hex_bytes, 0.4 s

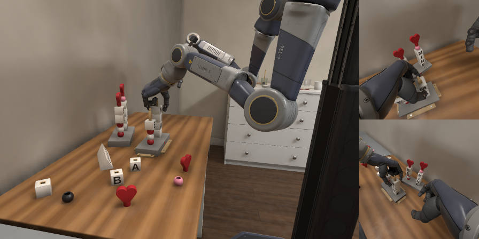R -29 119 939, 10 91 -40, -97 0 -24, 27, tips 15 18 124, 15 76 125, 6 43 74, -10 41 66, -22 39 60. L -81 184 785, 6 92 38, 98 1 -19, 28, tips 15 -17 124, 15 -76 125, 6 -44 74, -10 -41 66, -22 -40 59. Base. Camera 321, 1 28 96, 100 -2 0

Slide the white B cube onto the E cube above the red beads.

800800800800800800B858008008008008008008008008008008008008008008006B47EE5DE7C17FE89FB4C80080080080080080080080080080080D809800800800800800800
